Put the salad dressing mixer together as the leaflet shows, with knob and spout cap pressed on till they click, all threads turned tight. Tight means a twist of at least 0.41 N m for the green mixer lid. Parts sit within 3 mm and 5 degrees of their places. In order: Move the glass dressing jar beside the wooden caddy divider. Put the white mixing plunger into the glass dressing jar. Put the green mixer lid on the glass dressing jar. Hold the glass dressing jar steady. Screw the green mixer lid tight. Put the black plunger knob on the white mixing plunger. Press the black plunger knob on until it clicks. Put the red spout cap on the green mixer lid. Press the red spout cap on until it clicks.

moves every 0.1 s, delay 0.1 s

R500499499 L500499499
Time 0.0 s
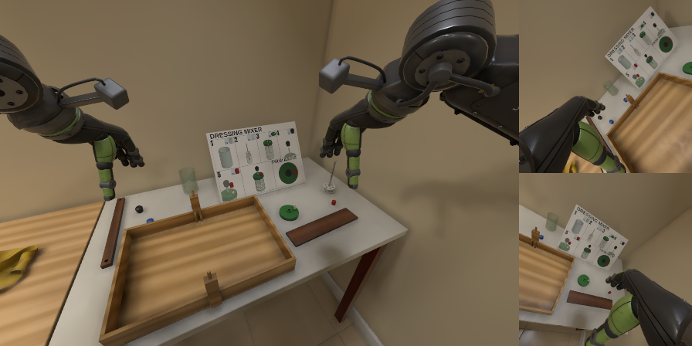C533 R537551328499600500489500599096t515488623i521606624m504606625r487607622l472604602e607535284 L430556328499600500510500401096t515512623i521394624m504394625r487393622l472396602e377543263 E494532

R496501504
R489505512500499500500
R481509522
R474512531501498500500
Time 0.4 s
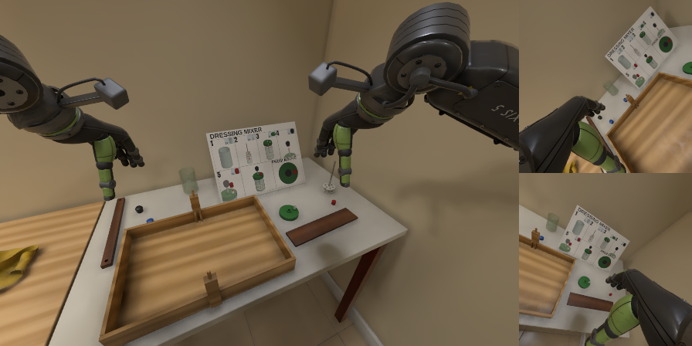C533 R534553333499600499488501599096t515488623i521606624m504606625r487607622l472604602e606535287 L430556328499600500510500401096t515512623i521394624m504394625r487393622l472396602e377543263 E494532

R469514535501498500500
R468514537501498500500
R468514538501497500500
R468515539
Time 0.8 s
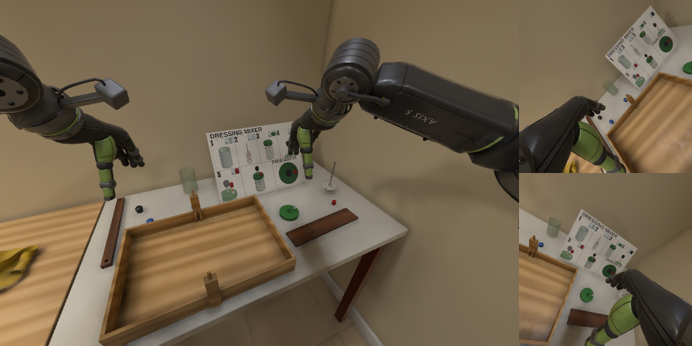C533 R519560351500600499485501599096t515488623i521606624m504606625r487607622l472604602e591536299 L430556328499600500510500401096t515512623i521394624m504394625r487393622l472396602e377543263 E494532

R467515539501498500500
R467515538501497500500
R470514536
R473513534501498500500
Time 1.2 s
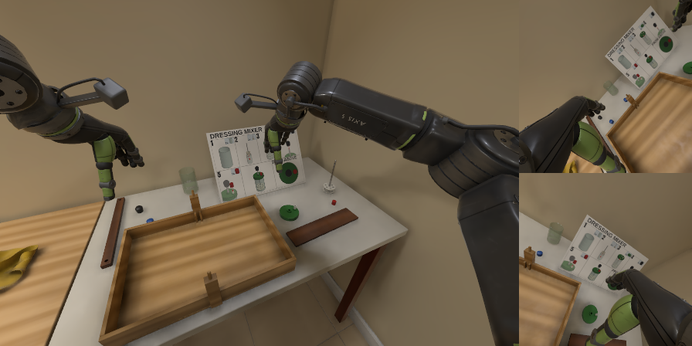C533 R506567366500600499482501598096t515488623i521606624m504606625r487607622l472604602e579538305 L430556327499600500510500401096t515512623i521394624m504394625r487393622l472396602e377543263 E494532

R478509526
R485506517502499500500
R493502509
R499500503
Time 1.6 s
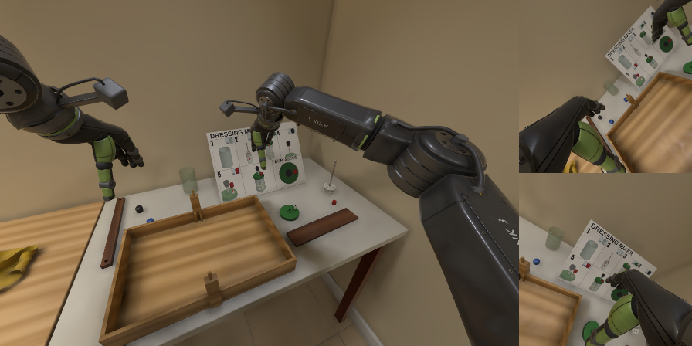C533 R497571376500600500480500598096t515488623i521606624m504606625r487607622l472604602e565540310 L430556327499600500510500401096t515512623i521394624m504394625r487393622l472396602e378543263 E494532

hold
hold
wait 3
R502498498
hold
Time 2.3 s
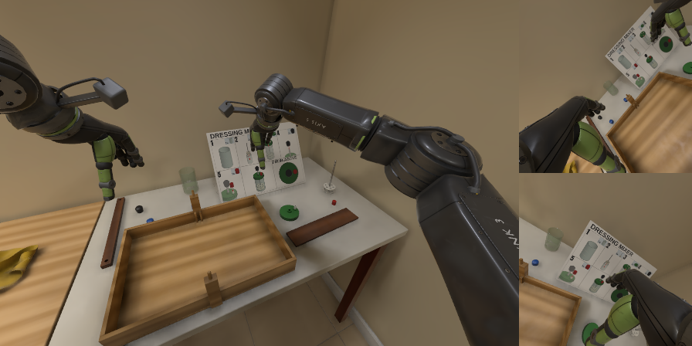C533 R497571377500600500480500598096t515488623i521606624m504606625r487607622l472604602e565541310 L430556327499600500510500401096t515512623i521394624m504394625r487393622l472396602e377543263 E494532

R501498498
hold
hold
B501499499
B508495491
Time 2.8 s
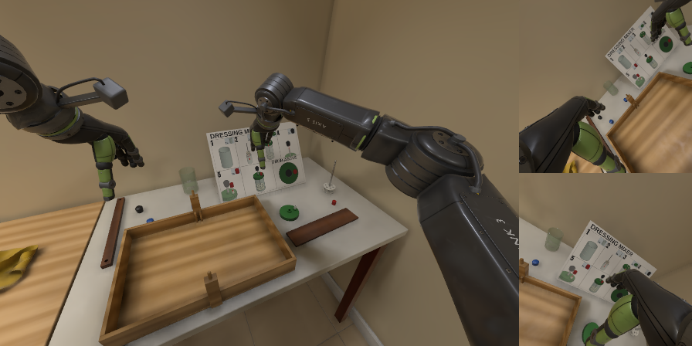C533 R497571377500600500480500598096t515488623i521606624m504606625r487607622l472604602e565540310 L430556327499600500510500401096t515512623i521394624m504394625r487393622l472396602e377543263 E494532

B519487477
R504501503 B530478463
B539471452
B545467446
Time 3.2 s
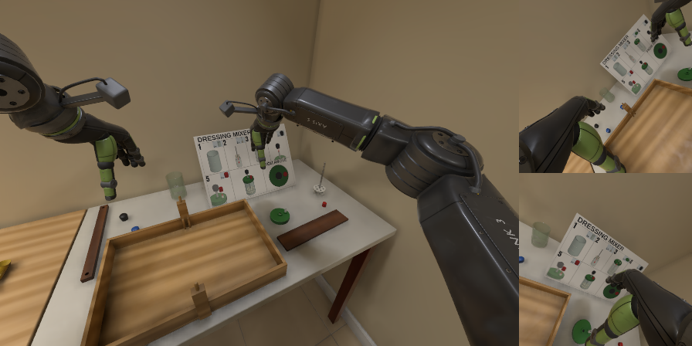C533 R498570377500600501480499598096t515488623i521606624m504606625r487607622l472604602e567541312 L431556328500600501510501401096t515512623i521394624m504394625r487393622l472396602e380543266 E494532

B546466444
B543469448
B537473455
B527480466
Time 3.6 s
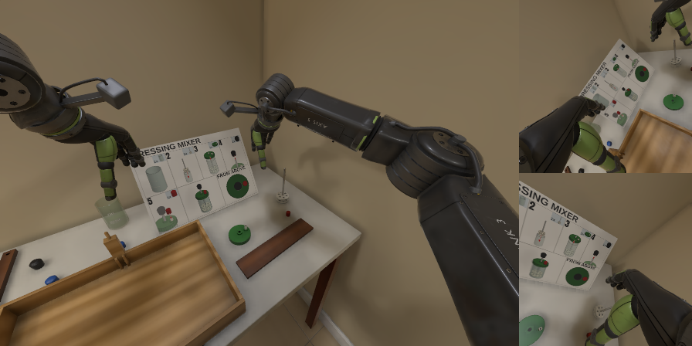C534 R497571376500600500480500598096t515488623i521606624m504606625r487607622l472604602e567540309 L430556327499600500510500401096t515512623i521394624m504394625r487393622l472396602e379542265 E494532

R500497496500500500500 B516488480
R499497496
hold
hold
